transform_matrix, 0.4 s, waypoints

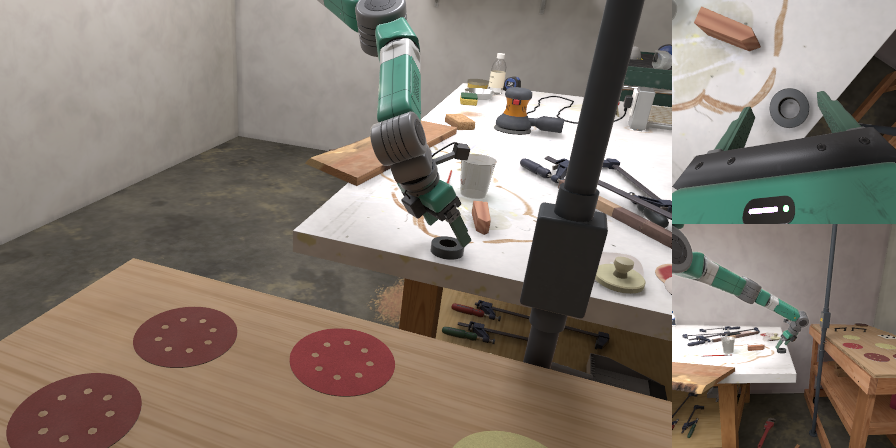R 500 -378 889, 36 45 -82, 78 -62 0, 88. Base. Camera 665 -1339 1325, -34 84 -42, 92 39 5
matrix: 0.512 0.781 0.358 0.500 0.638 -0.624 0.450 -0.378 0.575 -0.002 -0.818 0.889; gripper: 0.088
base: 0.000 0.000 0.000

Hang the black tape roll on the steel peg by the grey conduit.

matrix: 0.512 0.780 0.360 0.503 0.638 -0.626 0.448 -0.380 0.575 0.001 -0.818 0.856
